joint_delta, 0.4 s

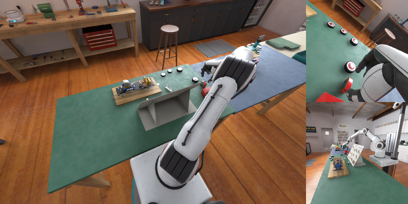R joints 61 45 67 22 66 -100, 518 -564 104, 0 1 -100, 100 2 0, 34, tips 21 28 176, 21 105 178, 9 62 105, -14 57 94, -30 56 85. Torso joints 524. Base. Camera 10 124 733, 56 -24 -79, -39 -92 0

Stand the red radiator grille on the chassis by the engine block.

R502511503513481490501t500500500i500499500m500500500r500500500l501500499 B500500500
